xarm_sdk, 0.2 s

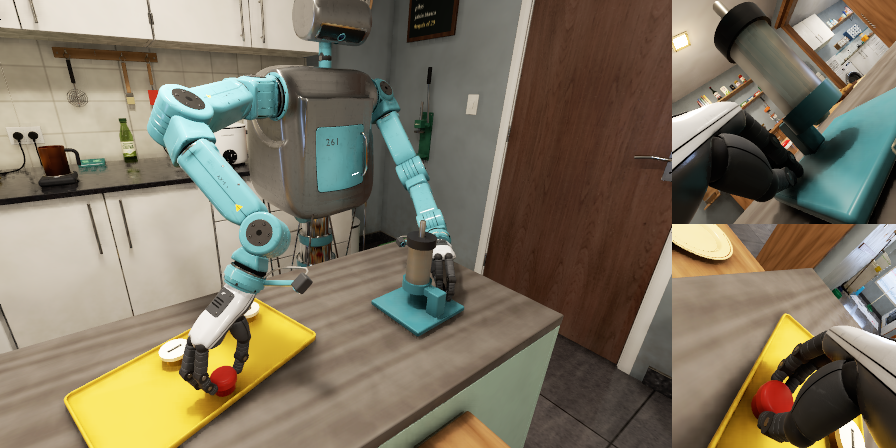R 462 -575 33, 1 0 -100, 5 -100 0, 30, tips 16 26 124, 24 70 125, 6 70 125. L 571 -118 26, 44 -44 -78, -55 55 -62, 0, tips 13 -48 122, 22 -51 126, 4 -51 127. Base. Camera 868 -727 437, -67 64 -36, 69 73 1
right.set_servo_cartesian([462.4, -575.2, 32.5, 180.0, -0.3, 2.6])
right.set_gripper_position(263)
right.move_thumb(15.7, 25.7, 123.7)
right.move_index(24.0, 70.2, 125.1)
right.move_middle(6.2, 70.4, 124.7)
left.set_servo_cartesian([570.5, -118.2, 26.1, -141.4, -0.1, -135.1])
left.set_gripper_position(0)
left.move_thumb(13.0, -48.0, 122.0)
left.move_index(21.8, -50.5, 125.7)
left.move_middle(3.6, -51.1, 126.7)
base.move(0.0, 0.0, 0.0)

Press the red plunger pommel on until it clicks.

right.set_servo_cartesian([462.9, -574.4, 35.5, 180.0, -0.3, 2.6])
right.set_gripper_position(130)
right.move_thumb(17.7, 52.7, 114.7)
right.move_index(21.8, 54.8, 120.4)
right.move_middle(6.2, 55.4, 119.7)
left.set_servo_cartesian([570.7, -116.3, 19.6, -142.1, -0.1, -134.9])
left.move_thumb(15.9, -47.1, 122.6)
left.move_index(20.5, -43.1, 122.9)
left.move_middle(4.2, -46.3, 124.4)
base.move(-0.1, -0.1, 0.0)
